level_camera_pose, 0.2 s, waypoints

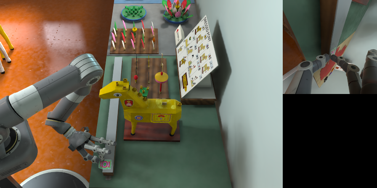R -218 1211 579, 71 54 -46, 63 -78 6, 2, tips 0 -13 176, 30 119 162, 0 12 178, -30 119 162. Base. Camera 1266, -1 78 63, 100 1 0
R445803395571554454563422506002t500500500i500500500m500500500r500500500 B500500500

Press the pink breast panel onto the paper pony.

R445803395571554454563422506000t500504500i500506494m500494500r500506494
